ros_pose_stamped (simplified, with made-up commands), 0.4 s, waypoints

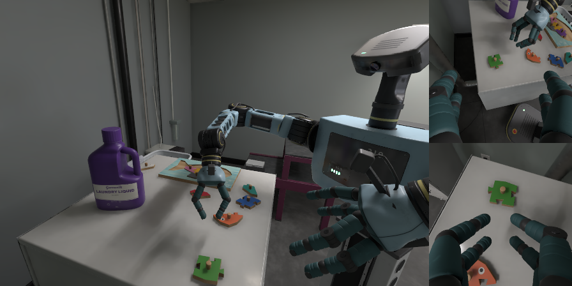R 501 -146 90, 25 54 -81, 90 -43 -1, 26, tips 19 -21 131, 19 21 131, -19 21 131, -19 -21 131. L 443 114 232, 35 -69 -64, -85 -52 10, 112, tips 19 66 131, 19 -66 131, -19 -66 131, -19 66 131. Base. Camera 711 276 464, -43 -84 -33, -89 45 2
right_pose: {position: {x: 0.5009, y: -0.1458, z: 0.0899}, orientation: {x: -0.803, y: -0.508, z: -0.262, w: 0.169}}
right_gripper: {position: 0.0256}
right_thumb: {thumb_x: 0.0186, thumb_y: -0.0208, thumb_z: 0.1305}
right_index: {index_x: 0.0186, index_y: 0.0210, index_z: 0.1307}
right_middle: {middle_x: -0.0186, middle_y: 0.0210, middle_z: 0.1309}
right_ring: {ring_x: -0.0186, ring_y: -0.0212, ring_z: 0.1308}
left_pose: {position: {x: 0.4434, y: 0.1139, z: 0.2320}, orientation: {x: 0.800, y: -0.424, z: 0.346, w: 0.246}}
left_gripper: {position: 0.1117}
left_thumb: {thumb_x: 0.0186, thumb_y: 0.0661, thumb_z: 0.1310}
left_index: {index_x: 0.0186, index_y: -0.0662, index_z: 0.1310}
left_middle: {middle_x: -0.0186, middle_y: -0.0662, middle_z: 0.1310}
left_ring: {ring_x: -0.0186, ring_y: 0.0662, ring_z: 0.1310}
base: {forward: 0.0000, left: 0.0000, turn_left: 0.000}

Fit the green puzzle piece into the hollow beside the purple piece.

right_pose: {position: {x: 0.5490, y: -0.0526, z: 0.0796}, orientation: {x: -0.771, y: -0.545, z: -0.270, w: 0.188}}
right_thumb: {thumb_x: 0.0186, thumb_y: -0.0209, thumb_z: 0.1305}
right_index: {index_x: 0.0186, index_y: 0.0211, index_z: 0.1306}
right_middle: {middle_x: -0.0186, middle_y: 0.0216, middle_z: 0.1309}
right_ring: {ring_x: -0.0186, ring_y: -0.0218, ring_z: 0.1308}
left_pose: {position: {x: 0.4435, y: 0.1146, z: 0.2321}, orientation: {x: 0.799, y: -0.424, z: 0.347, w: 0.247}}
base: {forward: 0.0000, left: -0.0001, turn_left: 0.000}
